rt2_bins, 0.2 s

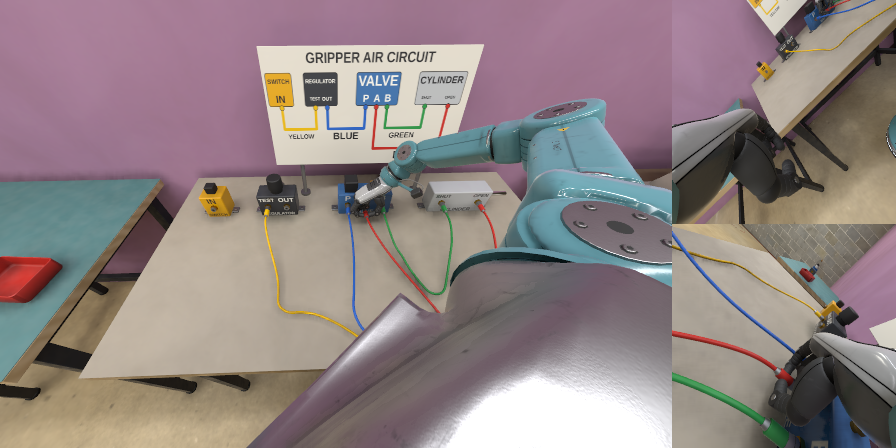R 407 -444 889, -2 2 -100, 61 79 0, 0, tips 19 36 105, 19 58 107, 7 45 63. L 329 372 979, 0 0 -100, -73 68 0, 9, tips 18 -30 106, 18 -65 107, 7 -43 74. Base. Head -42 49. Camera 109 -51 1407, 49 -44 -75, -67 -74 0

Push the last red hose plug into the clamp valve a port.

0 128 127 128 128 128 128 255 128 128 128 128 128 128 128 128 128 128 128 128 128 128 128 229 128 128 128 128 128 128 128 128 128 128 128 128 128 128
